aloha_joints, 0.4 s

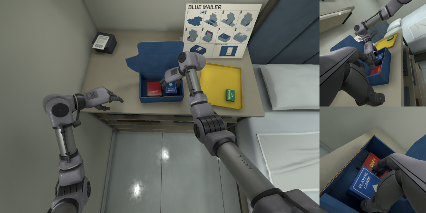R joints 43 -4 55 34 -91 -79, 606 -132 856, -1 0 -100, 10 99 0, 61, tips 15 8 124, 24 84 125, 5 84 125, -12 43 55, -28 40 51. L joints 15 15 113 66 -92 -45, 491 165 974, 11 -32 -94, -32 89 -34, 40, tips 15 -9 124, 24 -84 126, 5 -43 74, -11 -40 66, -27 -38 59. Torso joints 489. Base. Head -9 69. Camera 215 -8 1576, 36 -5 -93, -15 -99 0
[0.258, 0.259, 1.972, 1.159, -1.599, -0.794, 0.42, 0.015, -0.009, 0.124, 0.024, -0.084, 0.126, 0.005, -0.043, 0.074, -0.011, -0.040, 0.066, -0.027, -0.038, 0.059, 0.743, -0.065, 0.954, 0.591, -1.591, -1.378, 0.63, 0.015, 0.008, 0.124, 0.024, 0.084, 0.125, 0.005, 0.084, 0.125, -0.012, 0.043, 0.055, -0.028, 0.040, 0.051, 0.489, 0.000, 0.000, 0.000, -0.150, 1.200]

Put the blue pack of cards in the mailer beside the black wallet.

[0.258, 0.261, 1.973, 1.160, -1.599, -0.794, 0.42, 0.015, -0.008, 0.124, 0.024, -0.084, 0.126, 0.005, -0.043, 0.074, -0.012, -0.040, 0.066, -0.027, -0.038, 0.059, 0.764, -0.060, 0.797, 0.598, -1.474, -1.456, 0.48, 0.017, 0.029, 0.122, 0.023, 0.071, 0.124, 0.005, 0.074, 0.123, -0.012, 0.043, 0.055, -0.027, 0.039, 0.051, 0.489, 0.000, 0.000, 0.000, -0.149, 1.200]
